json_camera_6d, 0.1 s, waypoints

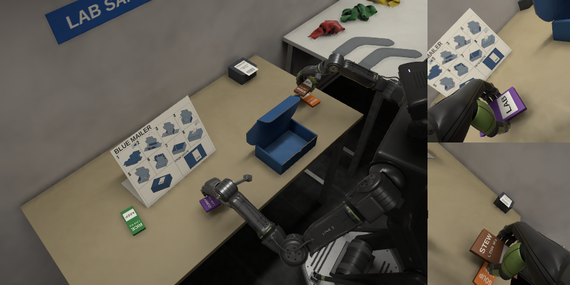R 452 -276 1800, 2 62 78, -74 -52 43, 53, tips 16 13 124, 21 80 125, 4 81 125, -12 81 121, -27 76 109. L 18 219 1466, 7 65 75, 50 63 -59, 53, tips 15 -13 125, 21 -80 125, 4 -81 125, -12 -81 122, -27 -77 109. Base. Camera 2186, -7 -65 -76
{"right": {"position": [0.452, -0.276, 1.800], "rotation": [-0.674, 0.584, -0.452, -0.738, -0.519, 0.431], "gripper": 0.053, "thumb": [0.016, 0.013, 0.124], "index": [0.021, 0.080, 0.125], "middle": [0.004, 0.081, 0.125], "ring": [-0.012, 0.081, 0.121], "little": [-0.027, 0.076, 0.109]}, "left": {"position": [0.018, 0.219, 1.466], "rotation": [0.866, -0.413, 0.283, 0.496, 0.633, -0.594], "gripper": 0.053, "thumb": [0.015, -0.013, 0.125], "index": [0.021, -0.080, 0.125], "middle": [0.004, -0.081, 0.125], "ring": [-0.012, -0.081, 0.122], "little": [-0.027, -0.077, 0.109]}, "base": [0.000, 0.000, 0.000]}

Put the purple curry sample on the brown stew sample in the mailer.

{"right": {"position": [0.451, -0.276, 1.798], "rotation": [-0.678, 0.581, -0.451, -0.735, -0.522, 0.433], "gripper": 0.038, "thumb": [0.016, 0.034, 0.121], "index": [0.021, 0.070, 0.124], "middle": [0.004, 0.074, 0.124], "ring": [-0.012, 0.078, 0.121], "little": [-0.027, 0.076, 0.109]}, "left": {"position": [0.017, 0.220, 1.465], "rotation": [0.863, -0.416, 0.287, 0.501, 0.628, -0.595], "gripper": 0.039, "thumb": [0.015, -0.034, 0.122], "index": [0.021, -0.069, 0.125], "middle": [0.004, -0.074, 0.124], "ring": [-0.013, -0.077, 0.121], "little": [-0.027, -0.077, 0.109]}, "base": [-0.016, 0.017, -0.097]}
